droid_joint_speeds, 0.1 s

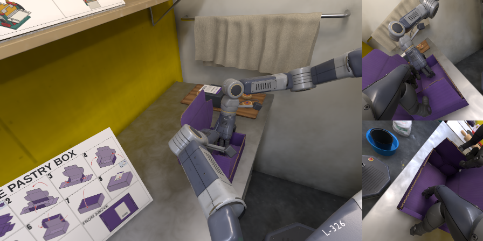R joints 33 54 -77 79 67 -80 -48, 479 -105 31, 0 -28 -96, 5 96 -28, 88, tips 15 -5 125, 23 100 125, 7 97 125, -10 40 66, -22 39 60. L joints 42 73 -92 82 111 -55 -57, 487 56 117, 1 -16 -99, -7 98 -16, 30, tips 16 -16 107, 16 -78 107, 6 -44 74, -10 -40 66, -22 -39 60. Torso joints 636. Base. Camera 295 493 640, 45 -65 -61, -87 -49 -12

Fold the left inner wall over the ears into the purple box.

[0.00, 0.00, 0.00, 0.00, 0.00, 0.00, 0.00, 0.00, 0.000, 0.000, 0.000, 0.000, 0.000, 0.000, 0.000, 0.000, 0.000, 0.000, 0.000, 0.000, 0.000, 0.000, 0.000, -0.04, -0.08, 0.00, -0.04, 0.05, 0.09, -0.08, 0.69, 0.000, 0.000, 0.000, 0.000, 0.000, 0.000, 0.000, 0.000, 0.000, 0.000, 0.000, 0.000, 0.000, 0.000, 0.000, 0.002, 0.000, 0.000, 0.00]
